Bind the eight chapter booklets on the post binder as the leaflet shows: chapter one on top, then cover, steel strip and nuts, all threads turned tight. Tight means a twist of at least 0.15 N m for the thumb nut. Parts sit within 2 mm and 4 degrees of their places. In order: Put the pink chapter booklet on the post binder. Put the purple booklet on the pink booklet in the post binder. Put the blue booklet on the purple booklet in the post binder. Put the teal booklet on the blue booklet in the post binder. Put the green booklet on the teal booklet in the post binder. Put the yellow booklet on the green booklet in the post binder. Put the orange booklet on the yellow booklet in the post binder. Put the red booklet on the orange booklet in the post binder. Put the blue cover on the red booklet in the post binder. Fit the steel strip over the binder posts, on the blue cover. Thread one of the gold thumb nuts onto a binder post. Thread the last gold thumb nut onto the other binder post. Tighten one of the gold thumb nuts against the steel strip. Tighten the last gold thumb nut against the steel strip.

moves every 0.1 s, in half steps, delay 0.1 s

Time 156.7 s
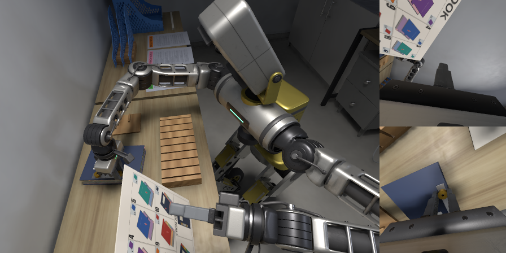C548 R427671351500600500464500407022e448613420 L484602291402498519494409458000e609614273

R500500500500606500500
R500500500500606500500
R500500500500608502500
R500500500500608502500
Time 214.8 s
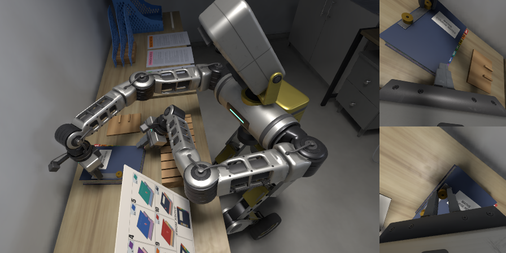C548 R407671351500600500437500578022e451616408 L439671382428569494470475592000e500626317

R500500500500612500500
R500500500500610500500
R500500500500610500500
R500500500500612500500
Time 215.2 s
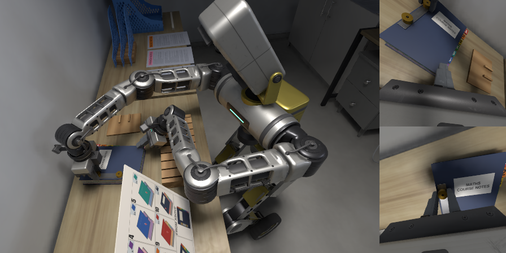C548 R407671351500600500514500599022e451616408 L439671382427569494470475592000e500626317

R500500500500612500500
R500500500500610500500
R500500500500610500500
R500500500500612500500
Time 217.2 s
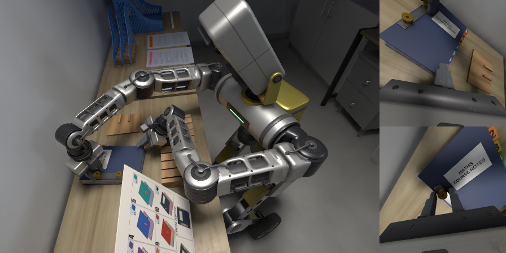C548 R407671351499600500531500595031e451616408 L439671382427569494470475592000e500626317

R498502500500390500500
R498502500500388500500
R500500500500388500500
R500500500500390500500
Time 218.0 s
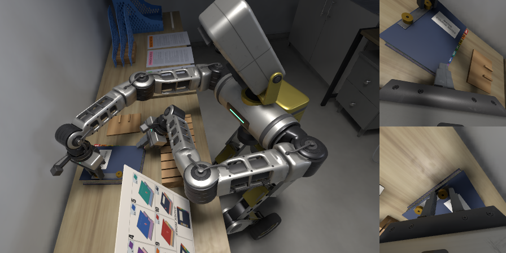C548 R407671351500600500403499524031e451618408 L439671382427569494470475592000e500626317

R500502500500390500500
R500500500500390500500
R498500500500390500500
R498500500500388500500
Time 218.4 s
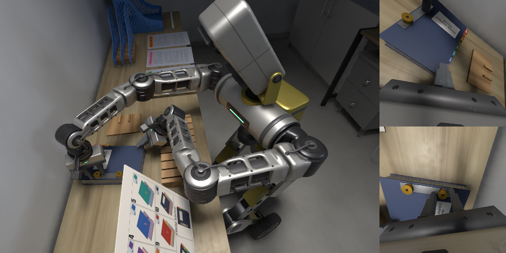C548 R407671351499600500416500445031e450618409 L439671382427569494470475592000e500626317

R500500500500388500500
R500500500500390500500
R500500500502390500500
R500502500502390500500
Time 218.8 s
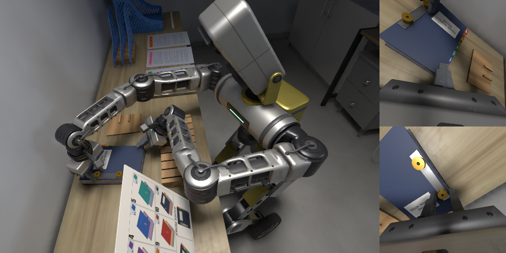C548 R407671351499600500483500401031e450619409 L439671382427569494470475592000e500626317

R500502500500388498500
R500502500500388498500e502494498
R500500500500404500469
R498498500500480500500
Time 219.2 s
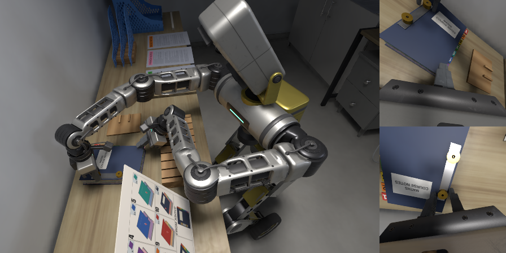C548 R407671351500600500558500418026e450619409 L439671382427569494470475592000e500626317

R498500502500564500500
R498500500500604502500
R498500500500612502500
R498500500500612500500
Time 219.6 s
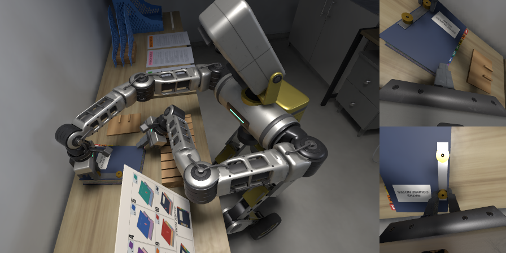C548 R407671351499600500501500400022e450618409 L439671382427569494470475592000e500626317

R498500500500612500500
R498500500500610500500
R498500500500610500500
R498500500500612502500
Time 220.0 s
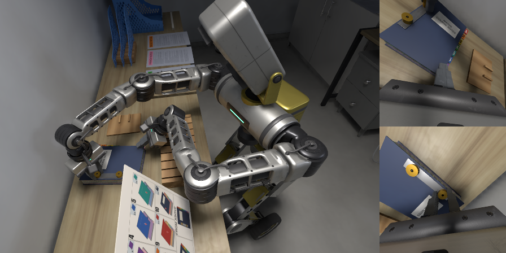C548 R407671351500600500427500431022e451618408 L439671382427569494470475592000e500626317

R498500500500612502500
R498500500500610502500
R498500500500610502500
R498500500500612502500
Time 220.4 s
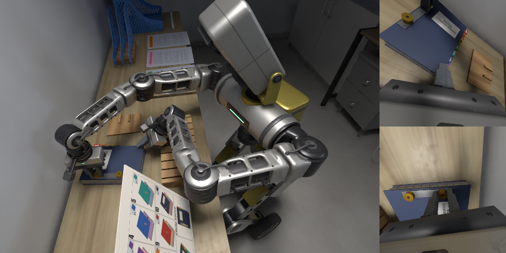C548 R407671351500600501400500507022e451618408 L439671382427569494470475592000e500626317

R498500500500612502500
R498500500500610502500
R498500500500610502500
R498500500500612500500
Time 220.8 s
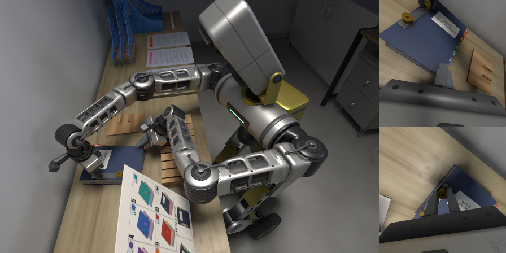C548 R407671351500600500437500578022e451617408 L439671382427569494470475592000e500626317

R498500500500612500500
R500500500500610502500e502488502
R500500500500610502500
R500500500500612500500
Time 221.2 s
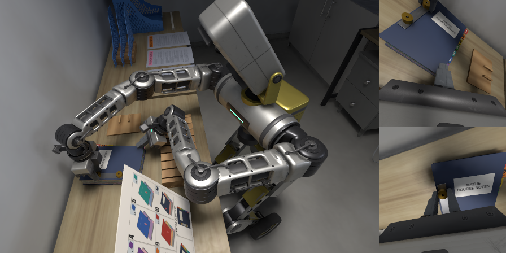C548 R407671351499600500514500599022e451616408 L439671382427569494470475592000e500626317

R498500500500612500500
R498500500500612500500
R498500500500612500500
R500500500500610500500
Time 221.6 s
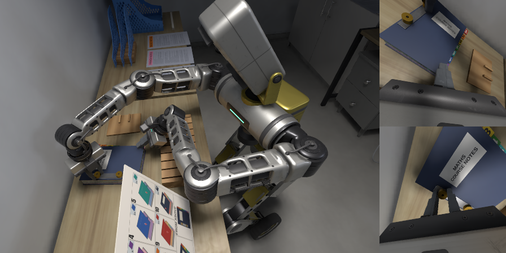C548 R407671351500600501582500557022e451615407 L439671382427569494470475592000e500626317

R500500500500610502500
R500500500500612502500
R498500500498604500500
R498500500500566500500
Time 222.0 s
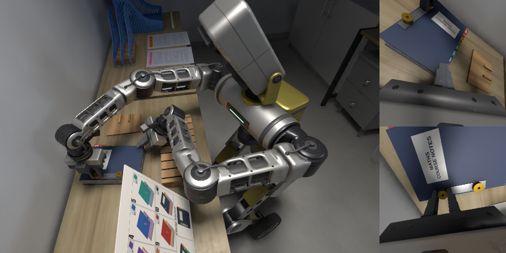C548 R407671351500600500598500481022e451614408 L439671382427569494470475592000e500626317

R498500500500526500500
hold
hold
R498500500500454500510
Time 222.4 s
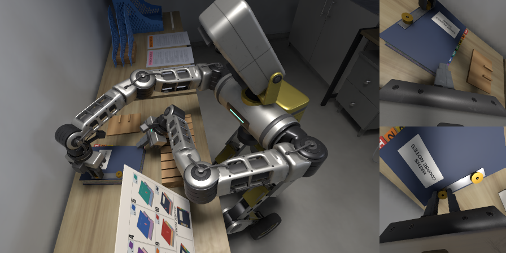C548 R407671351500600501595500470022e452614407 L439671382427569494470475592000e500626317

R500500500500408500500
R500502500500390500500
R500502500500390500500
R500502500500390500500
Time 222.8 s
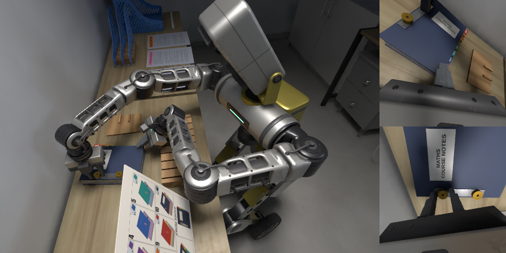C548 R407671351499600500591500542032e451615408 L439671382427569494470475592000e500626317

R500500500500388500500
R500500500500388500500
R500500500500390500500
R500502500502390500500
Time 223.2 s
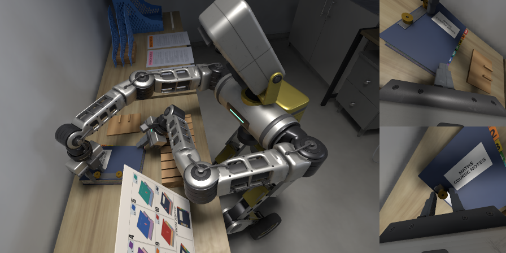C548 R407671351500600500531500595032e451616409 L439671382427569494470475592000e500626317

R498502500502388500500
R500500500500388500500e498498500
R500500500500390500500
R498500500500390500500
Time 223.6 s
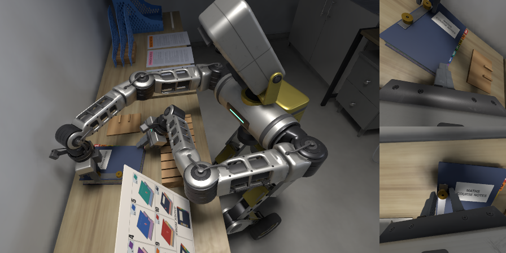C548 R407671351499600500452499587032e451616409 L439671382427569494470475592000e500626317

R500500500500390498500
R500500500500390500500
R500500500500388500500
R500502500500388500500
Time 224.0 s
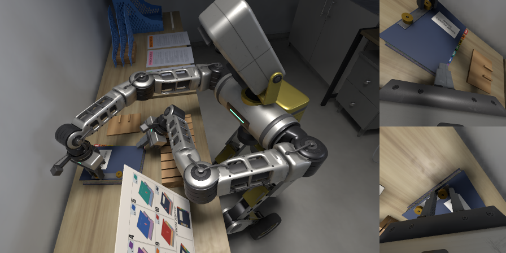C548 R407671351499600500403500524032e450617409 L439671382427569494470475592000e500626317

R498502500502390500500
R498500500502390500500
R500500500500390500500
R500500500500388500500
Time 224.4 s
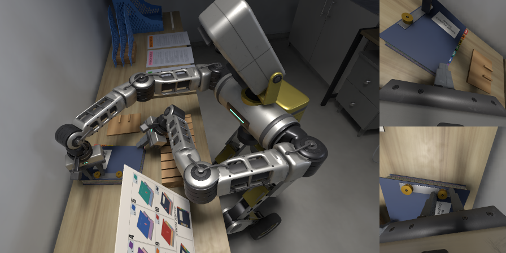C548 R407671351499600500416499445032e450618409 L439671382427569494470475592000e500626317

R500500500500388500500
R500500500500390498500
R498502502502390498500
R498502500502388500500
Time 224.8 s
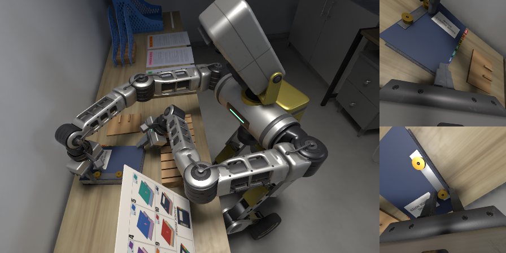C548 R407671351500600500483500401032e450619408 L439671382427569494470475592000e500626317

R500500500500388500500
R500500500500390500500
R500502500500404500468
R500502500500478500500
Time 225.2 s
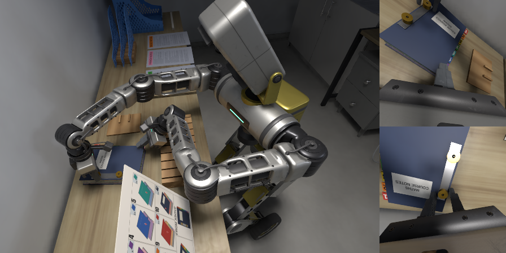C548 R407671351499600500558500418024e450620409 L439671382427569494470475592000e500626317

R500500500500558500500
R500500500500598500500e501492496
R500500500500606500500
R500500500500606500500
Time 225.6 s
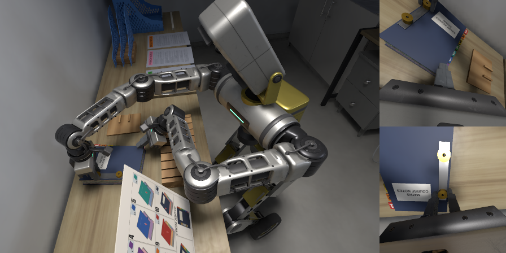C548 R407671351499600500495500400022e450619409 L439671382427569494470475592000e500626317

R500500500500606500500
R500500500498606500500
R500500500498608500500
R500500500500608500500
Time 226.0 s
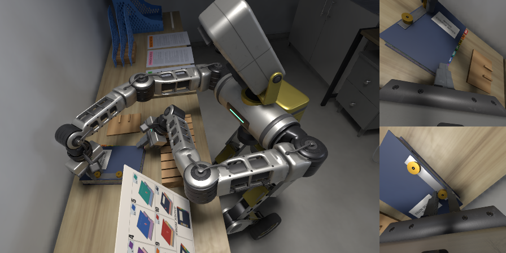C548 R407671351500600500433500426022e450619409 L439671382427569494470475592000e500626317

R498500500500606500500
R498500500500606500500
R498500500500606500500
R498500500500606502500
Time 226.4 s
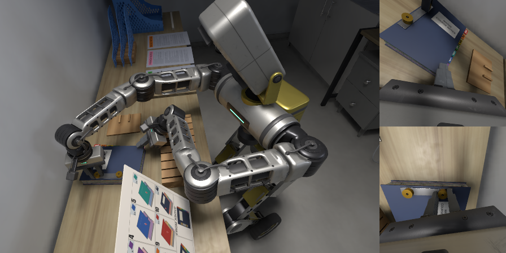C548 R407671351500600500400500495022e451618408 L439671382427569494470475592000e500626317

R498500500500606502500
R498500500500608502500e502490500
R498500500500608502500
R498500500500606500500
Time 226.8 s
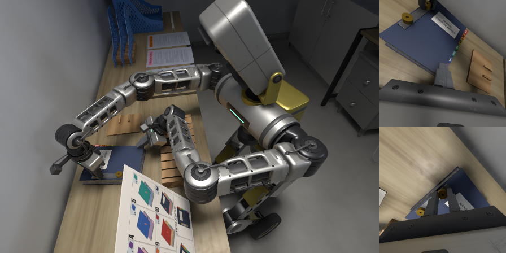C548 R407671351500600500426499567022e451617408 L439671382427569494470475592000e500626317

R498500500500606500500
R500502500500606500500
R500502500500608500500
R500502500500606500500
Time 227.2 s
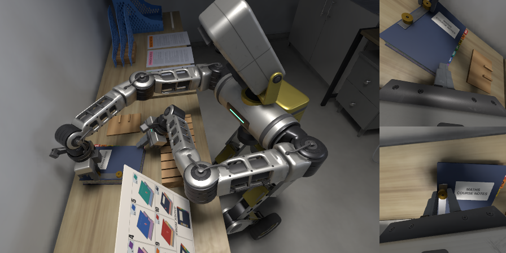C548 R407671351500600500495500600023e451616408 L439671382427569494470475592000e500626317

R498500500500606500500
R500500500500608500500
R500500500500606500500
R500500498500606500500
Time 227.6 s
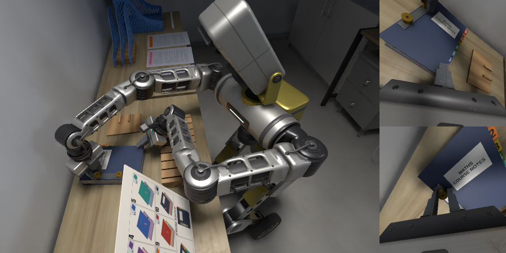C548 R407671351500600500566500575023e451616408 L439671382427569494470475592000e500626317

R500502500500608500500
R500502500500606502500
R498502500500600500500e505490497
R498500500500564500500
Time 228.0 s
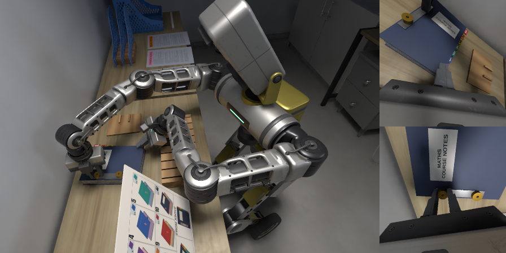C548 R407671351500600500600500502022e451615408 L439671382427569494470475592000e500626317

R498500500500524500500
hold
hold
R498500500500520500500
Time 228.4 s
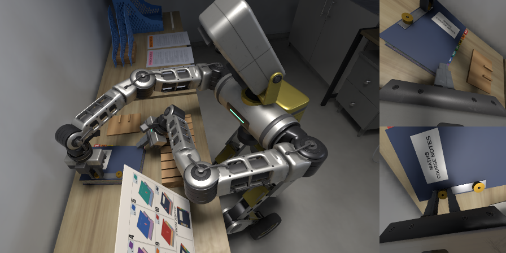C548 R407672351500600500600500498022e452614407 L439671382427569494470475592000e500626317

R498500500500538500500
R498500500500530500500
hold
hold
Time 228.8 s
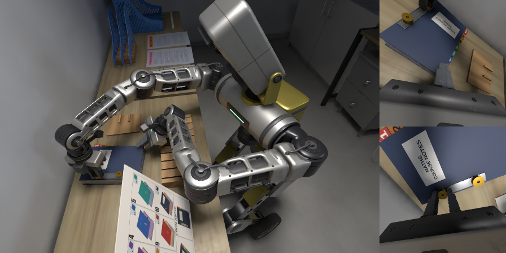C548 R407671351500600500598500480022e452614407 L439671382427569494470475592000e500626317

R500500500500520502500
R500500500500536502500
R500500502500526500500
hold
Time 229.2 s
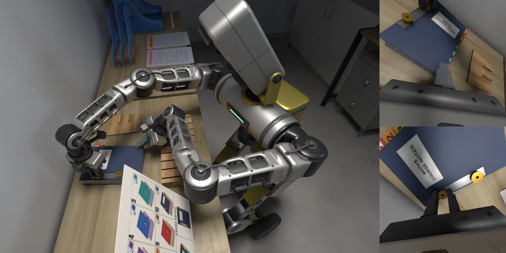C548 R407671351499600500593501464022e452614408 L439671382427569494470475592000e500626317

R498500500500502500500
hold
hold
R498500500500456500510
R498500500500412500500
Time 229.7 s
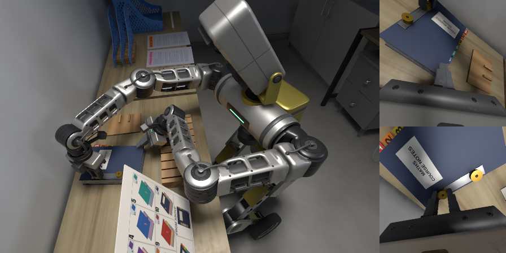C548 R407671351499600500594501467026e452614407 L439671382427569494470475592000e500626317

R500502500500396500500
R502502500500394500500
R500502500500394500500
R500500498500394500500
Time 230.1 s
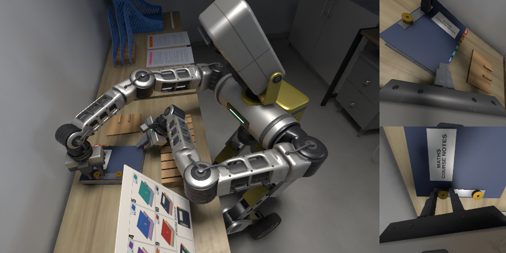C548 R407672351499600500591501542032e451615408 L439671382427569494470475592000e500626317

R500500498502394500500
R500500500502394500500
R500502500500394500500
R498502500500394500500
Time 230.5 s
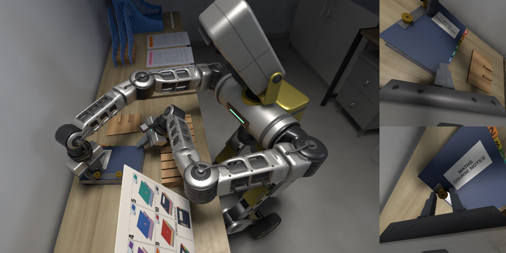C548 R407671351499600500535500594032e451616408 L439671382427569494470475592000e500626317

R500500500500394500500
R500500500502394500500
R500500500500394500500
R498500498500394498500
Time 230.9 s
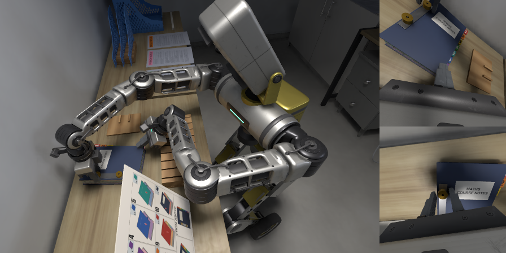C548 R407671351499600500458499591032e451617408 L439671382427569494470475592000e500626317

R498500500500394500500
R500500500500408500468
R500502502500480500500
R500502500500560500500
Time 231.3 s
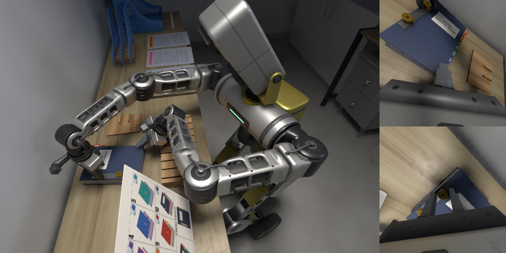C548 R407671351500600500411500545022e451618408 L439671382427569494470475592000e500626317

R500502500500600500500
R500502500500608500500
R500502500500610500500e503488497
R500500500500610500500
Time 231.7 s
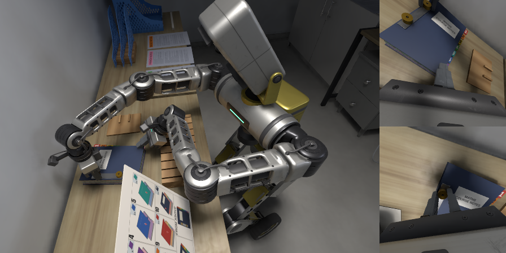C548 R407671351499600500461500592023e451616408 L439671382427569494470475592000e500626317

R498500498500608500500
R498500498500608500500
R500500498500610500500
R500500498500608500500
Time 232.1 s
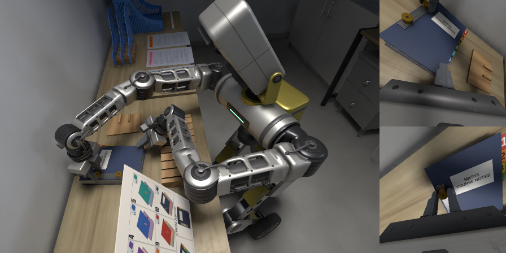C548 R407671351500600501539500592022e451616407 L439671383427569494470475592000e500626317

R500500498498608500500
R498500498498610502500
R498500500500608502500
R498500500500602500500
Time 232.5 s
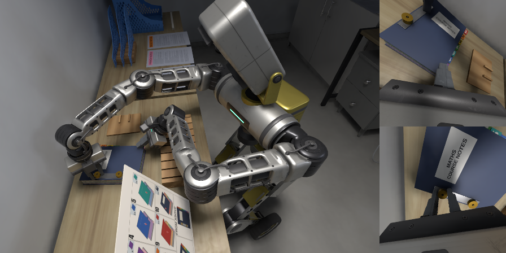C548 R407671351499600500596501527023e451615408 L439671382427569494470475592000e500626317

R498500500500564500500
R498500500500524500500
hold
hold
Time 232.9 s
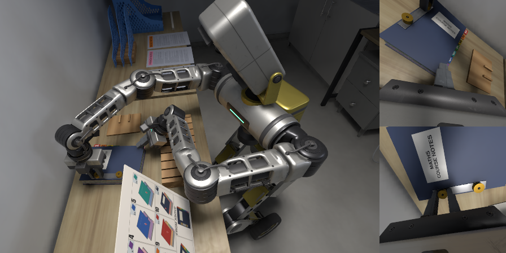C548 R407671351500600500600500500022e452615407 L439671382427569494470475592000e500626317

hold
hold
R498500502
hold
hold
R498502502500502500511
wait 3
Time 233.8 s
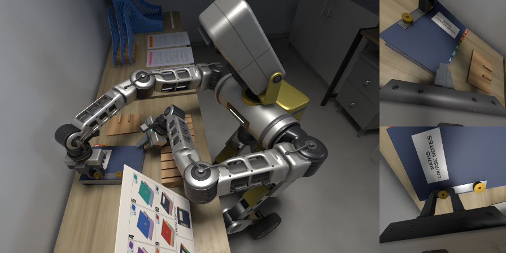C548 R407672351500600500600500499033e451615407 L439671382427569494470475592000e500626317

hold
R500500500
R500490500500500500506
R500470500
R503448505500500500511
R509434516
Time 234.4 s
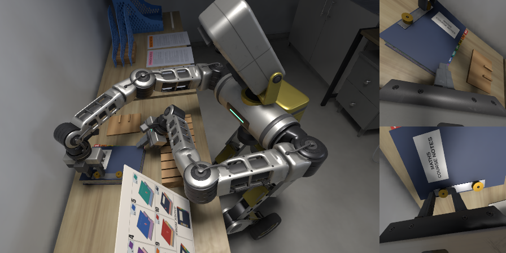C548 R407667351499600500600501498049e452612407 L439671382427569494470475592000e500626317

R516428530500500500510 L504494499
R523428544 L510470500
R526434551500500500507 L522444490504502499510
R526438551 L541432470510506502500
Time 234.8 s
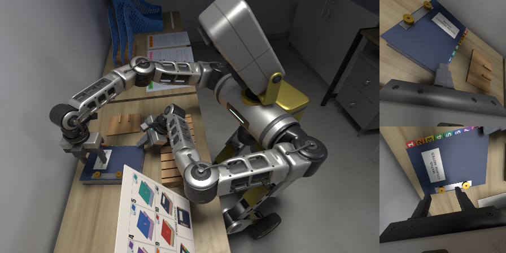C548 R410652358499600500600501498066e452602419 L441666382428569495470475592000e501622315

R524450542500500498504 L552434450517512506521
R516462530 L558440441523518509500
R510478519 L561446435527520510512
L563448434529522510500
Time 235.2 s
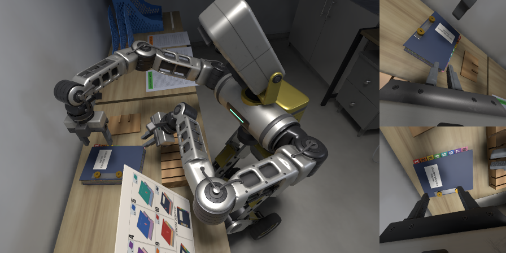C548 R415642367499600500600501499070e452597428 L452653372425565512481462590032e512620292

L563448436530522511512
L560448437530522511500
R500500500 L552456446525520507505
L541466460519516506500
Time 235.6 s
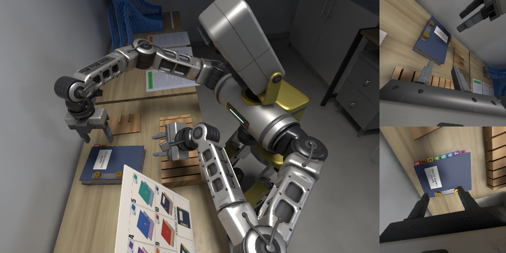C548 R415642367500600500600500499070e452597428 L465642358424554537498442581050e536625270

L525478477513510505500
L510490490
hold
hold
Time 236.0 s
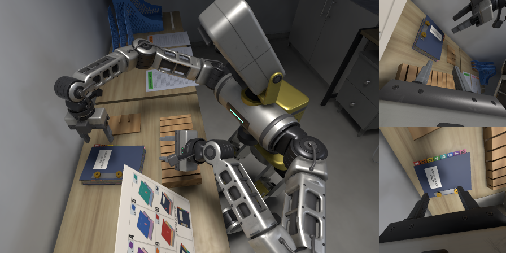C548 R415642367500600500600500499070e452597428 L470638354425549545505436577050e544627267

hold
hold
hold
hold
